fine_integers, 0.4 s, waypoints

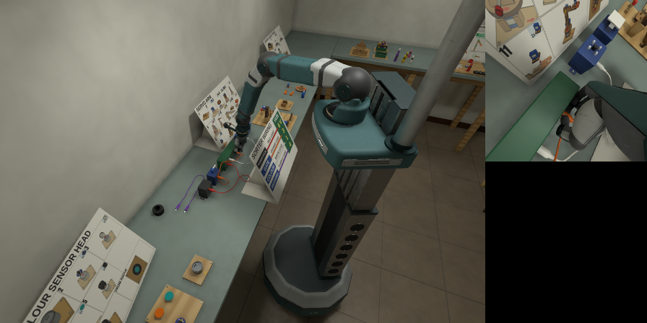R 436 -334 32, 31 50 -81, -35 -73 -59, 0, tips 17 36 105, 19 55 108, 7 45 63. Base. Camera 430 766 1043, -2 -72 -70, -100 3 0
43598,-33437,3246,-24633,5867,-2663,0,1693,3585,10541,1881,5531,10753,679,4484,6264,0,0,0

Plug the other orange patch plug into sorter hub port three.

43435,-33408,3247,-24756,5821,-2781,0,2068,5504,9530,2385,3422,8957,680,4486,6255,8,0,5
